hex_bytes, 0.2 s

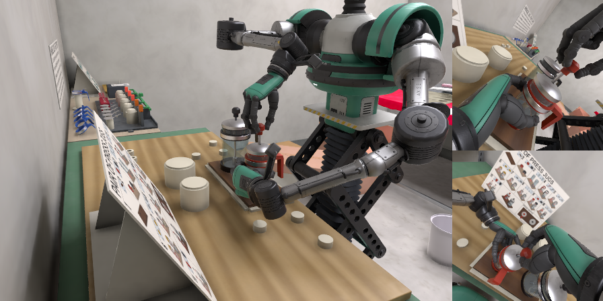R 94 248 824, 0 100 0, -86 0 -51, 22, tips 16 28 124, 23 63 125, 7 67 126, -10 43 56, -22 42 51. L 92 373 818, 44 24 86, 89 0 -46, 63, tips 15 -9 124, 24 -87 125, 6 -87 125, -10 -43 56, -22 -42 51. Base. Camera 466, 0 36 93, 100 -1 0

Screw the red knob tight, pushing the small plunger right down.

7FA8067F47FF7FD50FB488027DB8018008338008008268018008008008008008008008008008008008008088007D07F380380C8008008197F68047FA7EC800800800800800800
